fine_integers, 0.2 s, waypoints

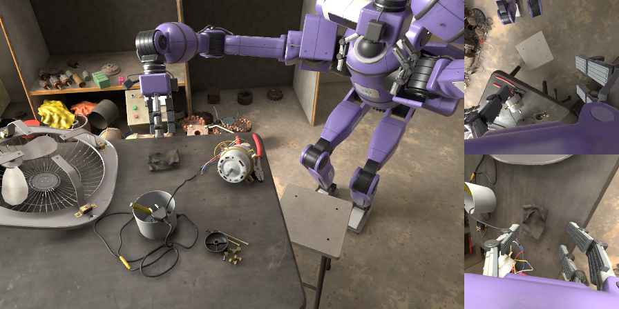R 749 -371 788, 36 37 -86, -60 -61 -51, 91. L 479 92 1006, 0 0 -100, 0 100 0, 128. Camera 1259 302 1433, -58 -46 -67, -62 78 0
74871,-37082,78768,-24375,9954,-2699,9146,47909,9210,100616,-3,31402,15,12800

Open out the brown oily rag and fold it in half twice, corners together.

78060,-34664,79256,-27725,11333,-800,9367,47944,9236,100572,-1,31415,-7,12800
